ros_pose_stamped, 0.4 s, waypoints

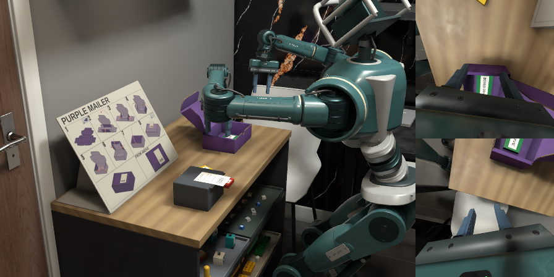R 474 -248 927, -1 20 -98, 82 56 10, 42. L 482 95 865, -1 0 -100, 100 -6 -1, 71. Base. Camera -313 1514 1489, 47 -80 -37, -86 -51 -1
right_pose: {position: {x: 0.4743, y: -0.2477, z: 0.9267}, orientation: {x: -0.459, y: -0.883, z: -0.084, w: 0.051}}
right_gripper: {position: 0.0416}
left_pose: {position: {x: 0.4817, y: 0.0955, z: 0.8649}, orientation: {x: -0.728, y: -0.686, z: 0.002, w: 0.003}}
left_gripper: {position: 0.0710}
base: {forward: 0.0000, left: 0.0000, turn_left: 0.000}

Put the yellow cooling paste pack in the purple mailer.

right_pose: {position: {x: 0.4742, y: -0.2476, z: 0.9268}, orientation: {x: -0.459, y: -0.883, z: -0.084, w: 0.051}}
left_pose: {position: {x: 0.4592, y: 0.2491, z: 0.8470}, orientation: {x: -0.810, y: -0.586, z: 0.003, w: 0.004}}
